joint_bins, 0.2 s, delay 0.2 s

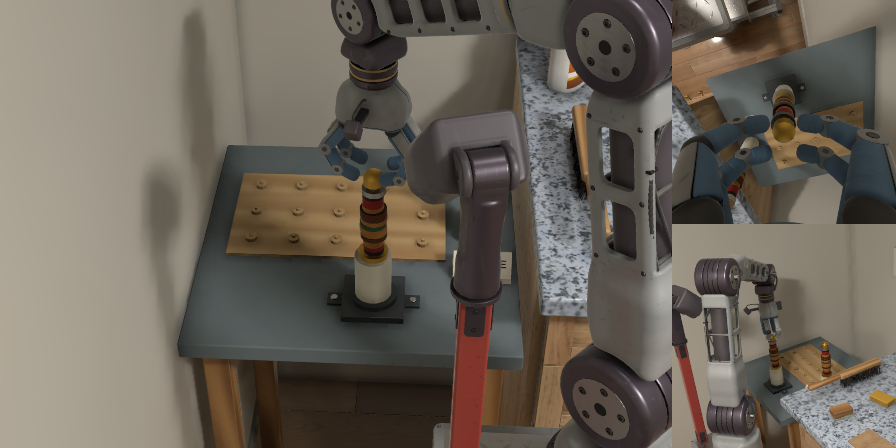R joints -46 4 110 0 66 -30, 615 309 226, 1 0 -100, 24 97 0, 26, tips 18 -21 130, 18 21 131, -18 21 130, -18 -21 131. Torso joints 299. Camera -563 249 1118, 77 7 -64, 8 -100 -2

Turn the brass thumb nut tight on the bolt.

128 128 128 128 128 46 34 128 131 128 128 124 128 128 125 128 128 131 128 128
